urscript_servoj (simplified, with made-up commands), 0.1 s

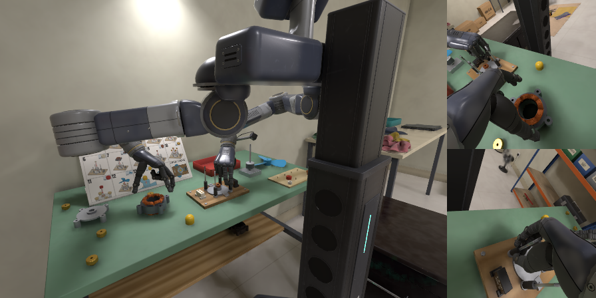R joints 22 87 -108 101 123 -53 -68, 286 31 50, -6 3 -100, -65 76 6, 6, tips 15 35 124, 24 61 125, 6 51 124, -10 43 56, -22 42 51. L joints 60 84 -97 80 118 -105 -95, 357 306 78, -26 17 -95, 56 83 0, 96, tips 15 12 123, 24 -106 124, 6 -106 126, -10 -40 66, -21 -39 59. Torso joints 524. Base. Camera -312 503 388, 78 -58 -26, -60 -80 -2
right: servoj([0.3818, 1.5198, -1.8803, 1.7599, 2.1483, -0.9198, -1.1933])
right: rq_move(239)
right: set_thumb([0.015, 0.035, 0.124])
right: set_index([0.024, 0.061, 0.125])
right: set_middle([0.006, 0.051, 0.124])
right: set_ring([-0.010, 0.043, 0.056])
right: set_little([-0.022, 0.042, 0.051])
left: servoj([1.0530, 1.4597, -1.6987, 1.4001, 2.0612, -1.8345, -1.6590])
left: rq_move(0)
left: set_thumb([0.015, 0.012, 0.123])
left: set_index([0.024, -0.106, 0.124])
left: set_middle([0.006, -0.106, 0.126])
left: set_ring([-0.010, -0.040, 0.066])
left: set_little([-0.021, -0.039, 0.059])
set_torso([0.524])
set_base([0.000, 0.000, 0.0000])

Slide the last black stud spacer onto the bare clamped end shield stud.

right: servoj([0.3929, 1.5751, -1.8189, 1.7874, 2.1883, -0.9605, -1.1577])
right: rq_move(206)
right: set_thumb([0.015, 0.027, 0.124])
right: set_index([0.024, 0.069, 0.125])
right: set_middle([0.006, 0.063, 0.124])
right: set_ring([-0.010, 0.042, 0.057])
right: set_little([-0.022, 0.041, 0.051])
left: set_index([0.023, -0.106, 0.124])
left: set_middle([0.006, -0.106, 0.125])
left: set_little([-0.021, -0.040, 0.059])
set_base([0.000, 0.000, 0.0001])
